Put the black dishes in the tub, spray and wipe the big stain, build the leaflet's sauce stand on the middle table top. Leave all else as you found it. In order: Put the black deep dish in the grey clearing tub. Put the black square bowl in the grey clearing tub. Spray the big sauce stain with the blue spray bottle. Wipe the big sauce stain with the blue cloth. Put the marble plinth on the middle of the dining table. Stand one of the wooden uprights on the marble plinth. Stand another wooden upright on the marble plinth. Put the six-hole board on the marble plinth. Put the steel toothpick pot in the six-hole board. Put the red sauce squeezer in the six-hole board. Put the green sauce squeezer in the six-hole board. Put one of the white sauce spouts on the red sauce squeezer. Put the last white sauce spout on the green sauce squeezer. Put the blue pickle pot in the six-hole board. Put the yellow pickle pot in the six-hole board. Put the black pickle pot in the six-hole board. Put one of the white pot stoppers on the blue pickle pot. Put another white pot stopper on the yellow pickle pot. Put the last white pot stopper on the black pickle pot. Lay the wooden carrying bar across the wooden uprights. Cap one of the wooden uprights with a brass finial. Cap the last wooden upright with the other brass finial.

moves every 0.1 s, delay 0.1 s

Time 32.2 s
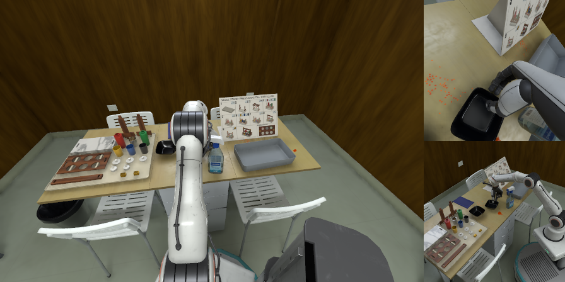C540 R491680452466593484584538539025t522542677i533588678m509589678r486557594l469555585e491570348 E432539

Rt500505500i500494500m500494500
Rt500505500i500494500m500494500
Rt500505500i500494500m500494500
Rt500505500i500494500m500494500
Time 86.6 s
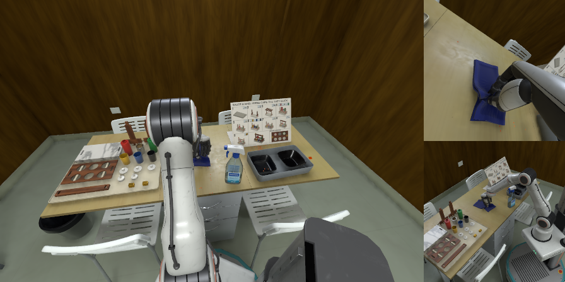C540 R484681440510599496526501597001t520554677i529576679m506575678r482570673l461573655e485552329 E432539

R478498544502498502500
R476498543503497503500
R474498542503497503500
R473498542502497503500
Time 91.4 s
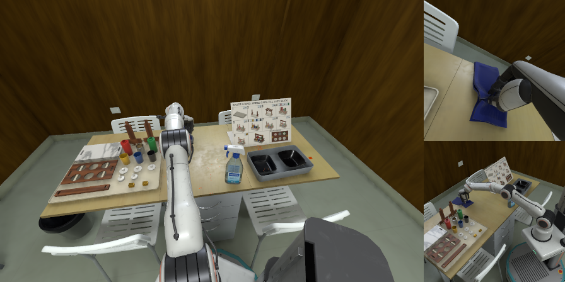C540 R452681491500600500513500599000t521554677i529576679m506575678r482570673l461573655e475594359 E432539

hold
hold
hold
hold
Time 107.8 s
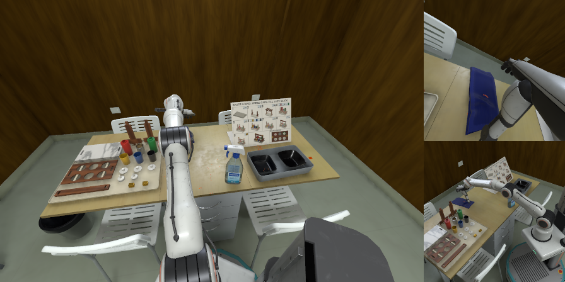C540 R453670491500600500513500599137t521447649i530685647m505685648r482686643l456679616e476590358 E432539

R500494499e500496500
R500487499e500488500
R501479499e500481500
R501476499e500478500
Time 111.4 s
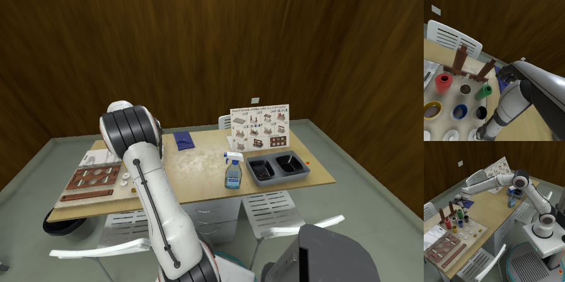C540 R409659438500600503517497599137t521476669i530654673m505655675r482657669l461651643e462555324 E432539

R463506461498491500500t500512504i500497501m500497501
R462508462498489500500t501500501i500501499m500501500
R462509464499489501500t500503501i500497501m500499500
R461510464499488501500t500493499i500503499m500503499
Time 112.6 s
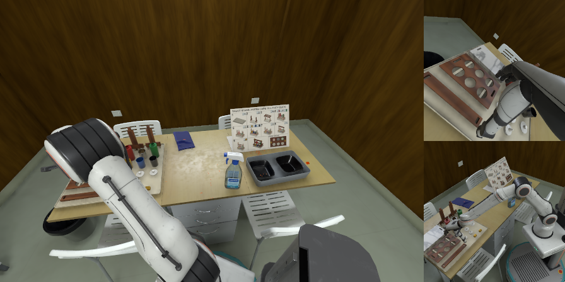C540 R357673391501600502463499593137t521478672i530655673m505656674r482657669l461651643e447556311 E432539

R457510470499486501500
R457509472499486501500
R456507472500486501500
R456506472500487501500
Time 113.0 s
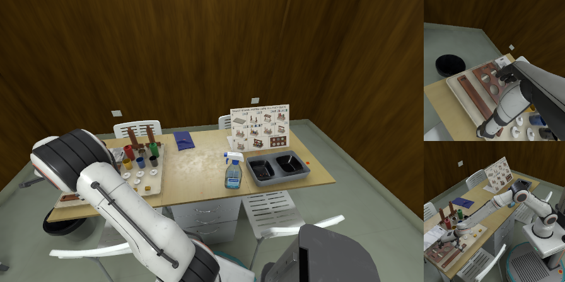C540 R338678378501600501443500582137t521478672i530655673m505656674r482657669l461651643e438562309 E432539

R456506473499487501500
R454505473499488501500
R455504473500488501500
R454502473500488501500
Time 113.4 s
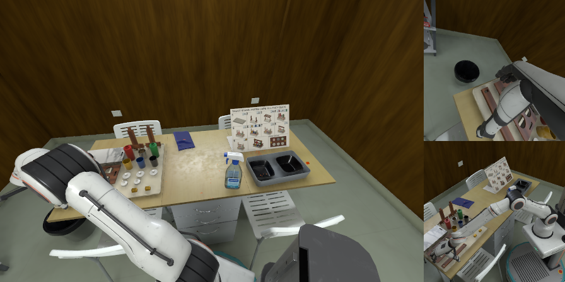C540 R318681365502600501428501570137t521478672i530655673m505656674r482657669l461651643e429571307 E432539

R454501474499489501500
R456501475499490501500
R459501477500491502500
R468500483500493502500
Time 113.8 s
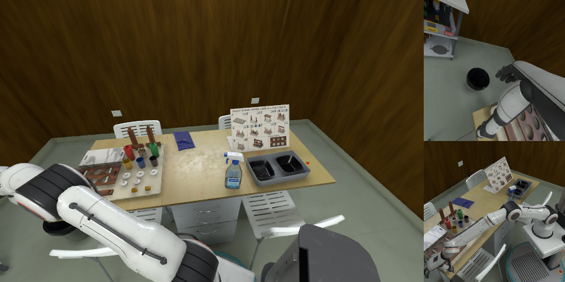C540 R298683353503600501417502556137t521478672i530655673m505656674r482657669l461651643e419585305 E432539

R479499488499495501500
R490498496
R497498500
R501498501500500502500
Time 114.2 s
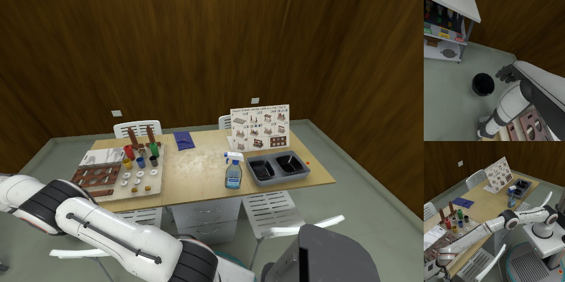C540 R288683347503600500413503549137t521478672i530655673m505656674r482657669l461651643e414596304 E432539

hold
R501499500
hold
hold
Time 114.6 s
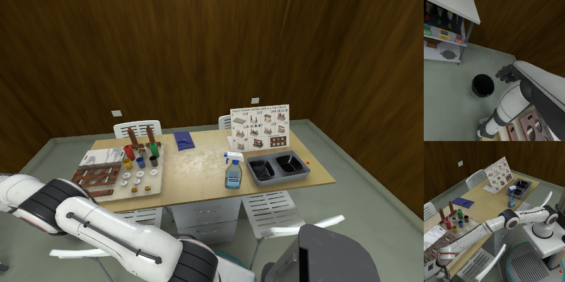C540 R288683347502600500413501549137t521478672i530655673m505656674r482657669l461651643e414594304 E432539

R501499501
hold
hold
hold
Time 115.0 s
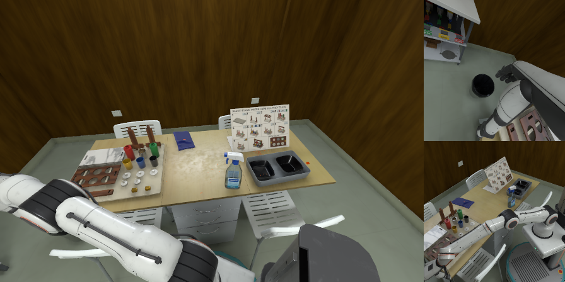C540 R288683347502600500413501549137t521478672i530655673m505656674r482657669l461651643e414595304 E432539

hold
hold
hold
hold
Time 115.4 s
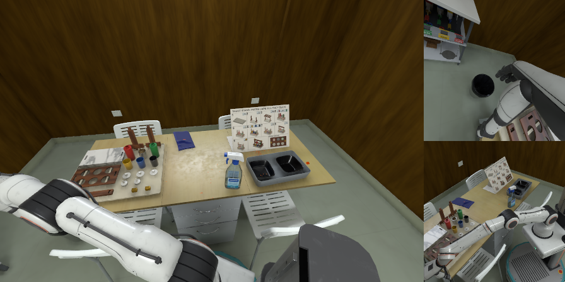C540 R288683347502600500413501549137t521478672i530655673m505656674r482657669l461651643e414595304 E432539

B500501499
B502507491
B507518477
B512530462
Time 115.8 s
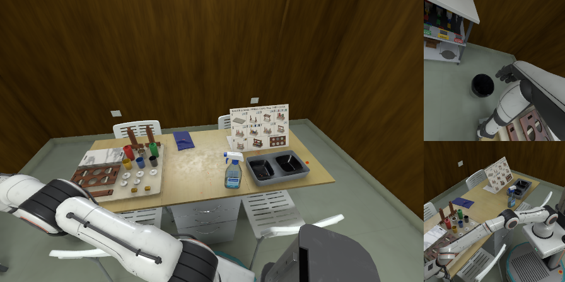C540 R287683347501600500413501549137t521478672i530655673m505656674r482657669l461651643e414595304 E432539

B517541449
B520548440
B523552433
R501499500 B523553431
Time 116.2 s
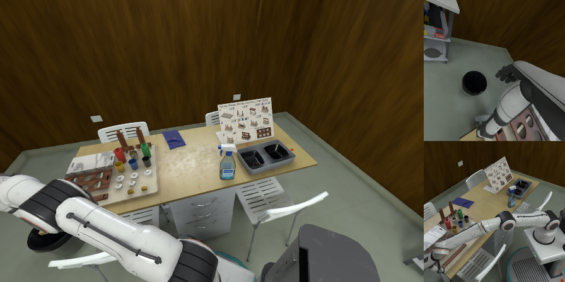C540 R287683347502600501413501549137t521478672i530655673m505656674r482657669l461651643e414595304 E432539

B522550435
B519545441
B515536452
B510526466
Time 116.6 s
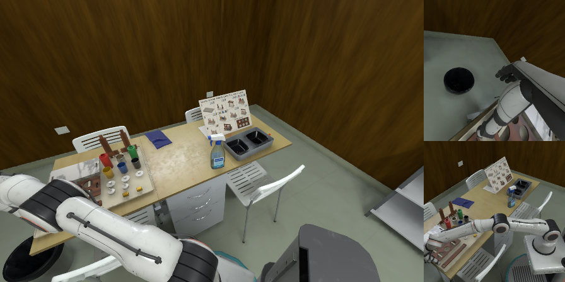C539 R288683348502600500413501549137t521478672i530655673m505656674r482657669l461651643e414595305 E432539

B506514481
B503507490
B505510485
B510521470
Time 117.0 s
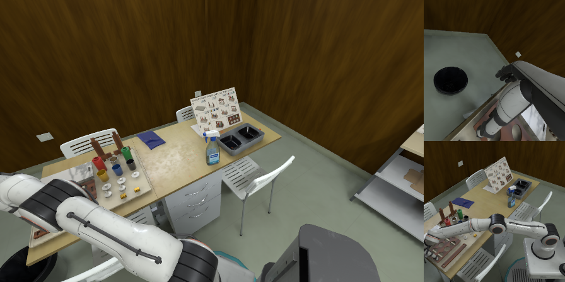C540 R288683347502600500413501549137t521478672i530655673m505656674r482657669l461651643e414595304 E432539

B516532455
B520540444
B523545436
B524546433
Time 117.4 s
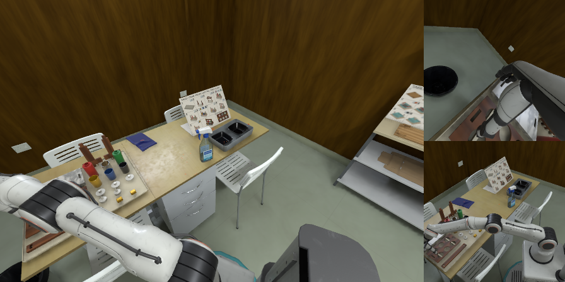C540 R287683347502600501413501549137t521478672i530655673m505656674r482657669l461651643e414595304 E432539

B524545434
B521541439
B518535448
B513526461
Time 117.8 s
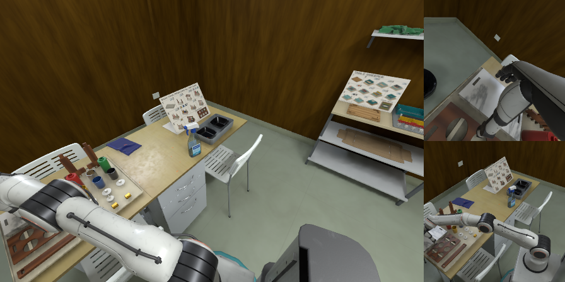C539 R288683348502600500413501549137t521478672i530655673m505656674r482657669l461651643e414595305 E432539

B508516475
hold
hold
hold
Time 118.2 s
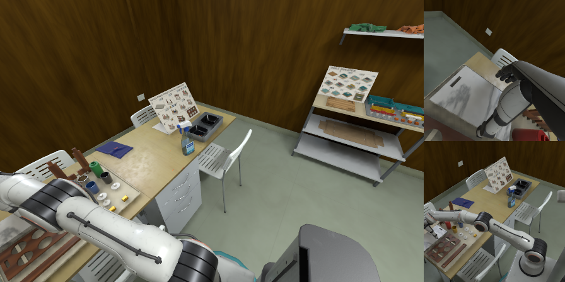C539 R288683348502600500413501549137t521478672i530655673m505656674r482657669l461651643e415595305 E432539

hold
hold
hold
hold
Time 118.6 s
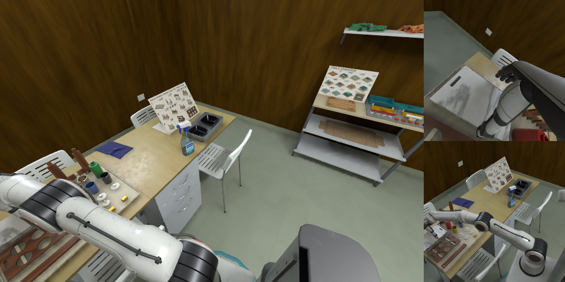C540 R288683347502600500413501549137t521478672i530655673m505656674r482657669l461651643e414595304 E432539

hold
hold
hold
hold
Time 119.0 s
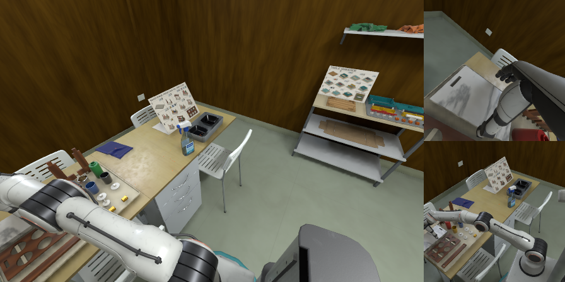C540 R288683347502600500413501549137t521478672i530655673m505656674r482657669l461651643e414595304 E432539

hold
hold
hold
hold
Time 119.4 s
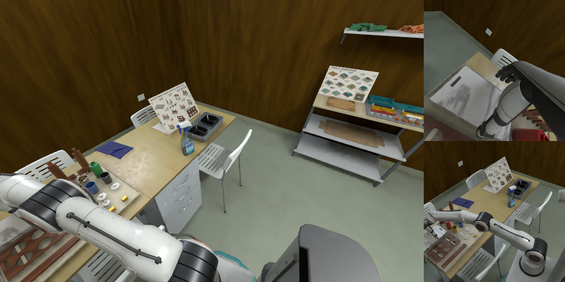C540 R288683347502600500413501549137t521478672i530655673m505656674r482657669l461651643e414595304 E432539

hold
hold
hold
hold
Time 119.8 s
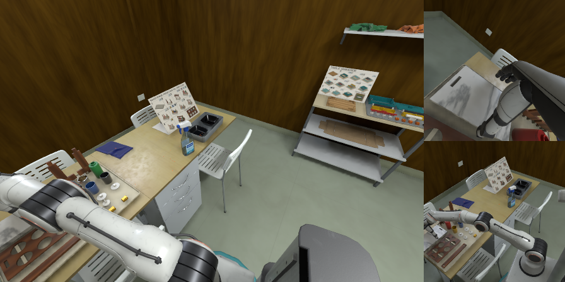C540 R288683347502600500413501549137t521478672i530655673m505656674r482657669l461651643e414595304 E432539

hold
hold
hold
hold
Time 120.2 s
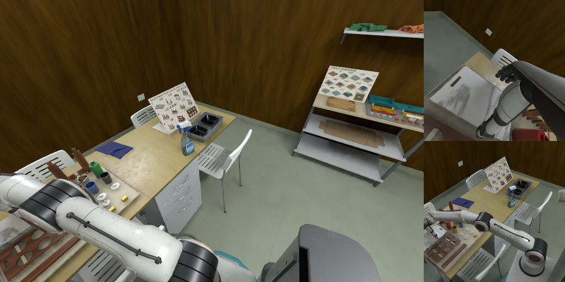C540 R288683347502600500413501549137t521478672i530655673m505656674r482657669l461651643e414595304 E432539

hold
hold
hold
hold
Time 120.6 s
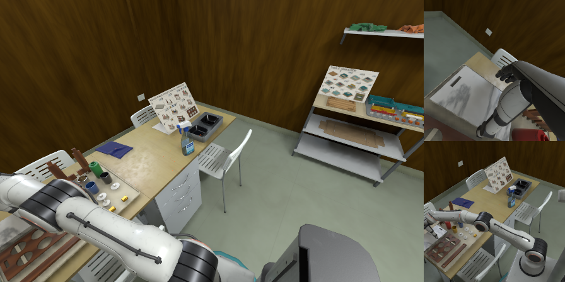C540 R288683347502600500413501549137t521478672i530655673m505656674r482657669l461651643e414595304 E432539

hold
hold
hold
hold
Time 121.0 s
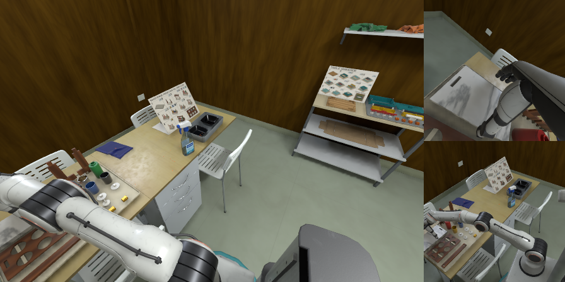C540 R288683347502600500413501549137t521478672i530655673m505656674r482657669l461651643e414595304 E432539

hold
hold
hold
hold
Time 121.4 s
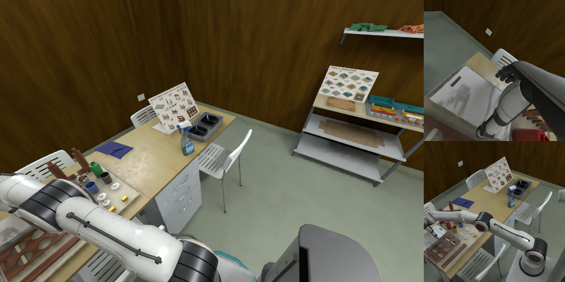C540 R288683347502600500413501549137t521478672i530655673m505656674r482657669l461651643e414595304 E432539

hold
hold
hold
hold
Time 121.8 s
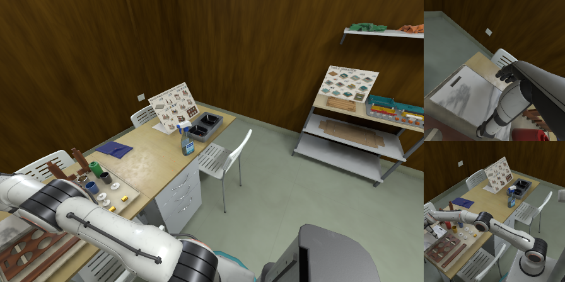C540 R288683347502600500413501549137t521478672i530655673m505656674r482657669l461651643e414595304 E432539

hold
hold
hold
hold
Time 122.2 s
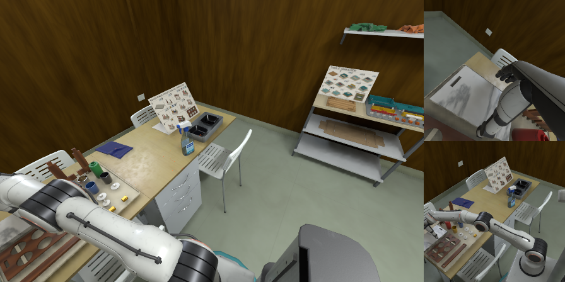C540 R288683347502600500413501549137t521478672i530655673m505656674r482657669l461651643e414595304 E432539

hold
hold
hold
hold
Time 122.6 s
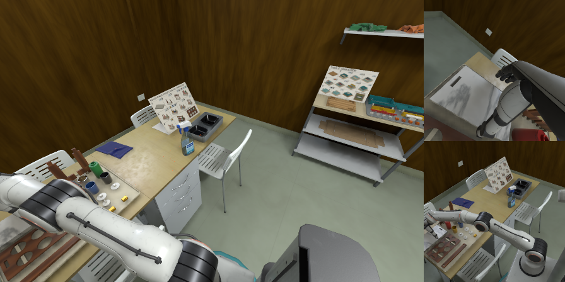C540 R288683347502600500413501549137t521478672i530655673m505656674r482657669l461651643e414595304 E432539

hold
hold
hold
hold
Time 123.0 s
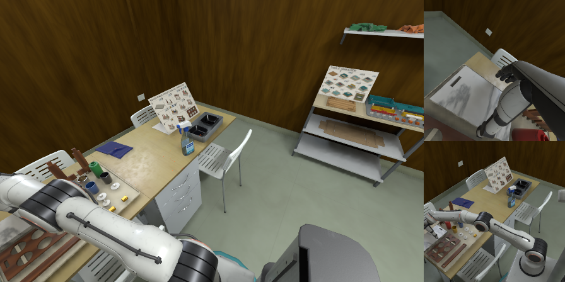C540 R288683347502600500413501549137t521478672i530655673m505656674r482657669l461651643e414595304 E432539

hold
hold
hold
hold
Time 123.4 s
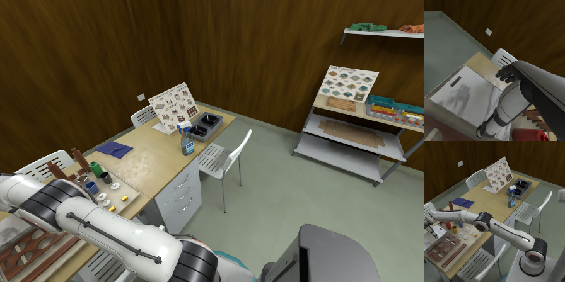C540 R288683347502600500413501549137t521478672i530655673m505656674r482657669l461651643e414595304 E432539

hold
E514501
E541504
E574507
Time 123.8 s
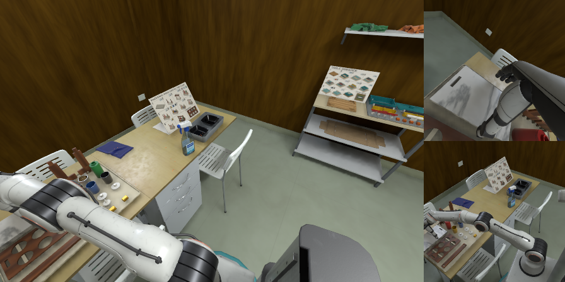C540 R289683350502600500414501550137t521478672i530655673m505656674r482657669l461651643e415595305 E432540

E603509
E620511
E620511
E603509
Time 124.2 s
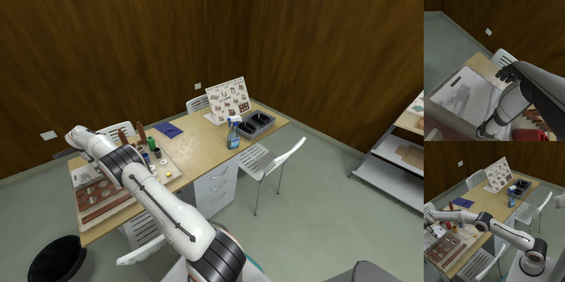C542 R350682424502600500439501579137t521478672i530655673m505656674r482657669l461651643e450594335 E454542

E570506
hold
hold
hold
